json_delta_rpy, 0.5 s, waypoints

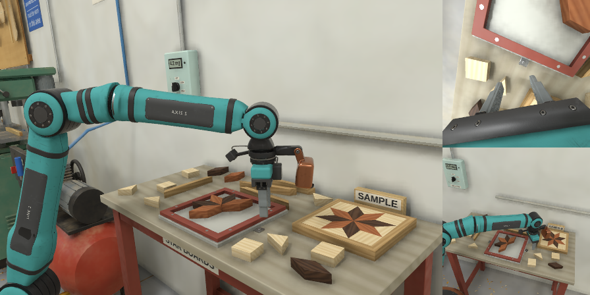R 726 -337 930, 0 0 -100, 49 87 0, 55. Camera 397 -1138 1291, 26 94 -22, 96 -29 -7

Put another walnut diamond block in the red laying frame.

{"arm": {"position": {"x": 16.3, "y": -202.0, "z": -16.0}, "rotation": {"roll": -0.1, "pitch": 0.0, "yaw": -10.8}}}
